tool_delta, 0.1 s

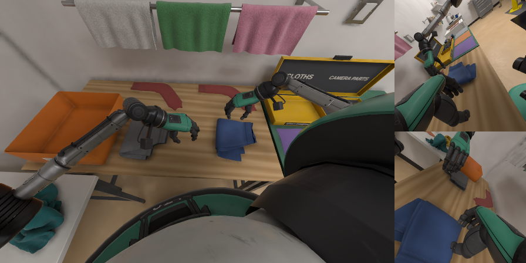R 189 474 393, -2 100 -1, -99 -2 13, 44, tips 15 18 125, 21 76 125, 4 76 125, -13 77 122, -28 78 109. L -38 447 255, 10 99 2, -97 10 -22, 43, tips 15 -18 125, 21 -76 126, 4 -76 125, -12 -77 122, -28 -79 109. Base. Head -22 54. Camera 573, 1 84 55, 100 -2 0

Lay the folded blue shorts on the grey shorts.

R498514503505499500500t500500500i500500500m500500500r500499500l500500500 L499465511503501510500t500500500i500500500m500500500r500500500l500500500 B500500500
